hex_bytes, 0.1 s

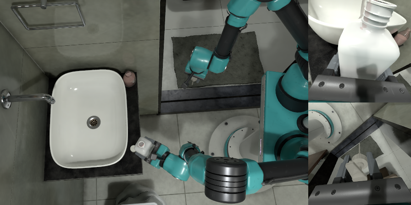R 181 1258 566, 0 100 0, -91 -1 41, 33. L -53 1236 229, -82 25 51, 51 -8 86, 64. Camera 2077, -1 94 33, 100 1 0

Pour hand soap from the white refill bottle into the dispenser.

800800800800800800B247ED723805840839838595
